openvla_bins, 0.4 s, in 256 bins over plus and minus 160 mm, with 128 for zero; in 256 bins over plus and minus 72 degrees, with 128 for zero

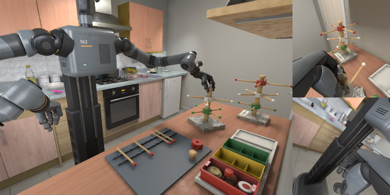R -387 111 602, -3 88 47, -17 -47 86, 22, tips 17 27 123, 25 66 125, 6 66 124, -13 40 66. L 402 -51 936, 26 96 -10, -86 18 -47, 20, tips 17 -27 124, 25 -64 125, 6 -63 125, -14 -43 56. Base. Camera 474, 0 -95 -30

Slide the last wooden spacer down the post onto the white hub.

128 128 128 128 128 128 60 128 128 128 128 128 128 128 128 128 128 128 128 127 123 128 128 128 128 69 127 140 131 128 121 130 128 121 130 128 128 128 128 128 128
